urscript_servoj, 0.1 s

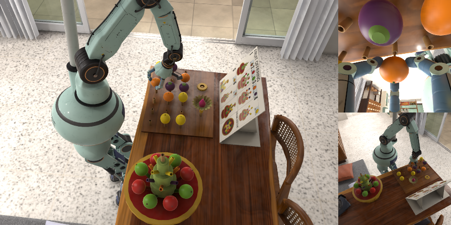R joints -5 30 128 26 35 138, 282 92 860, -31 24 -92, -89 -41 19, 45, tips 0 -31 146, 26 15 145, -26 15 146. Torso joints 291. Base. Camera -29 -1016 1997, 21 60 -77, 95 -32 1
servoj([-0.0821, 0.5243, 2.2350, 0.4568, 0.6177, 2.4099])
rq_move(175)
set_thumb([0.000, -0.031, 0.146])
set_index([0.026, 0.015, 0.145])
set_middle([-0.026, 0.015, 0.146])
set_torso([0.291])
set_base([0.000, 0.000, 0.0000])

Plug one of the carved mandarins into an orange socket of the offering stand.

servoj([-0.0676, 0.4471, 2.2474, 0.4091, 0.6753, 2.4514])
rq_move(201)
set_thumb([0.000, -0.017, 0.140])
set_index([0.006, 0.004, 0.137])
set_middle([-0.006, 0.004, 0.137])
set_base([0.000, 0.000, -0.0002])
